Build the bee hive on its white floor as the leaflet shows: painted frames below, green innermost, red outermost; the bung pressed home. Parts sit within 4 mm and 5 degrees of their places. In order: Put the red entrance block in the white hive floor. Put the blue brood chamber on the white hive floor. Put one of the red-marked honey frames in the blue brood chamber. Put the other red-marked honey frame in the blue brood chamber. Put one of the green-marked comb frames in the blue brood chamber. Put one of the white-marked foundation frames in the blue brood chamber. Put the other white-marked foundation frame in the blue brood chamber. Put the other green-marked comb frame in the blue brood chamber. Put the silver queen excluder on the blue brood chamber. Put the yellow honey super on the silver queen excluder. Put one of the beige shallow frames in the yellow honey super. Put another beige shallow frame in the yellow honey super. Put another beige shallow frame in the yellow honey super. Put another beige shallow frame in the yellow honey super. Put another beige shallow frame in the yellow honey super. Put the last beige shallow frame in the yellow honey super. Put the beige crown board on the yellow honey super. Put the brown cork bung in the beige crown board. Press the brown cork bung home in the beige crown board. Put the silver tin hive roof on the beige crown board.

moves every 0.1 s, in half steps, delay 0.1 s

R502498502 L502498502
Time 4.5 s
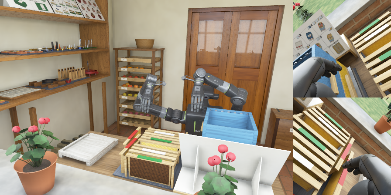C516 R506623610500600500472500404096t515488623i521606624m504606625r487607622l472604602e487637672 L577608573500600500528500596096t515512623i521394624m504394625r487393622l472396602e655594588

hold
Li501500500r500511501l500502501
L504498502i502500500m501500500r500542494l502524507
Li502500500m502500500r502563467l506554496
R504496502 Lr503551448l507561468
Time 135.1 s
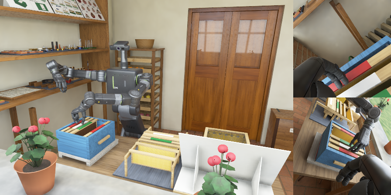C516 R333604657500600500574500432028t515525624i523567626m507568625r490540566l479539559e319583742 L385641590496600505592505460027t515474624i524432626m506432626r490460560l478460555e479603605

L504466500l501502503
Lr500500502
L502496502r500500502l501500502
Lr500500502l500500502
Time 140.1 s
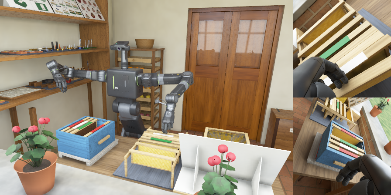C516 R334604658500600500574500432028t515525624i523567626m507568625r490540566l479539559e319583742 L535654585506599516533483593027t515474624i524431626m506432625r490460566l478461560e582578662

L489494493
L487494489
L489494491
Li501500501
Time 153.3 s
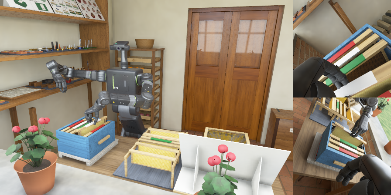C516 R333604657500600500574500432028t515525624i523567626m507568625r490540566l479539559e319583743 L411640579495600502591505460016t514469624i524439626m507437626r490457556l478458551e500607602

hold
Lt504473490m498514494
L504498502
hold
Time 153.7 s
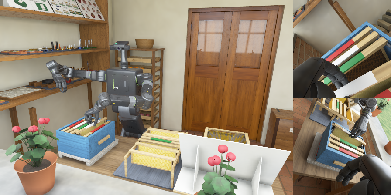C516 R333604657500600500574500432028t515525624i523567626m507568625r490540566l479539559e319583743 L411641578495600502591505460016t514469624i524439626m506437625r490457556l478458551e500607602

hold
L502496502
L504496504
L504494504t505473489
hold
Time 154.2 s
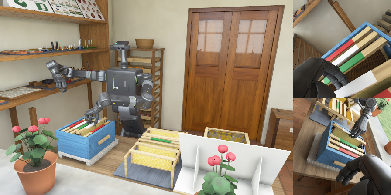C516 R333604657500600500574500432028t515525624i523567626m507568625r490540566l479539559e319583743 L411641579495600502591505460016t514469624i524439626m506437625r490457556l478458551e500607602

hold
hold
L504500504500498500500
L504506504500494502500
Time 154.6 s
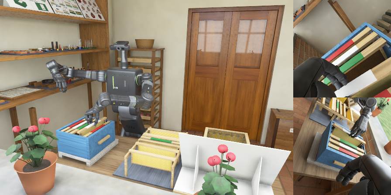C516 R333604657500600500574500432028t515525624i523567626m507568625r490540566l479539559e319583742 L411641579495600502592505460016t515469624i524439626m506438625r490457556l478458551e500607602

L505514506498492504500
L505516506498492504500
L504514504
L504510502
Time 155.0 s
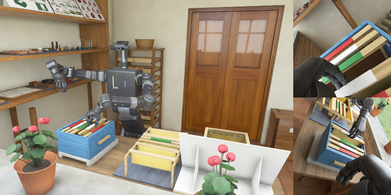C516 R333604657500600500574500432028t515525624i523567626m507568625r490540566l479539559e319583742 L411644579493600501593507464016t515469624i524439626m506438625r490457556l478458551e503610603

L502506500
hold
L502498502
hold
